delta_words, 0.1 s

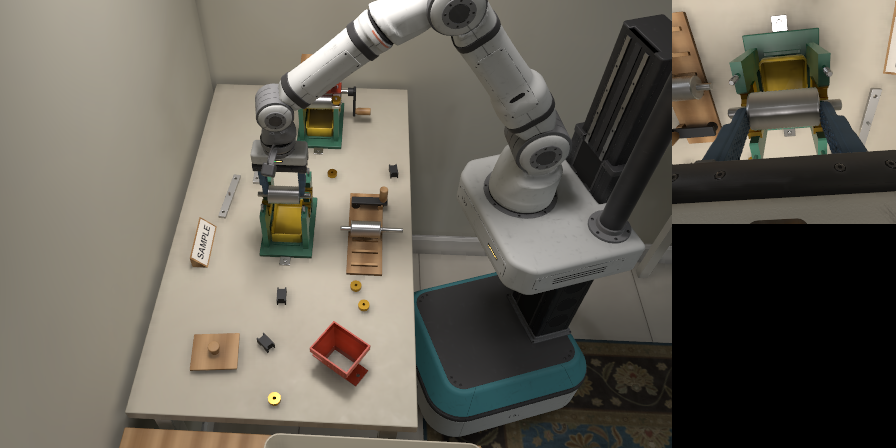R -118 982 904, 1 100 0, -100 1 6, 68. Base. Camera 1142, 0 77 63, 100 1 0

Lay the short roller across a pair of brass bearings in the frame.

R right 1 down 7 close 10 B500500500
